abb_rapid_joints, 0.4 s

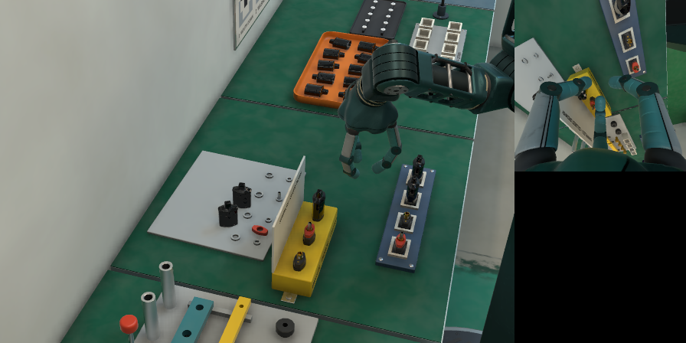R joints -88 -3 119 -44 -112 -104, 158 258 150, -1 0 -100, -99 12 1, 31, tips 0 -24 152, 21 12 152, -21 12 153. Torso joints 808. Base. Camera -737 895 979, 71 -34 -62, -43 -90 0
MoveAbsJ [-87.9,-3.2,118.7,-43.5,-112.5,-103.6], vmax, fine, tool0;
g_MoveTo 31.4;
Set_thumb [0.0,-23.9,152.2];
Set_index [20.8,12.0,152.2];
Set_middle [-20.8,12.0,152.5];
Set_torso [807.9];
Set_base [0.0,0.0,0.0];

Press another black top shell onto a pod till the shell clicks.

MoveAbsJ [-81.5,10.4,108.4,-40.9,-105.5,-116.6], vmax, fine, tool0;
g_MoveTo 31.5;
Set_thumb [0.0,-24.1,152.2];
Set_index [21.0,12.1,152.1];
Set_middle [-21.1,12.1,152.5];
Set_base [0.1,0.0,0.0];
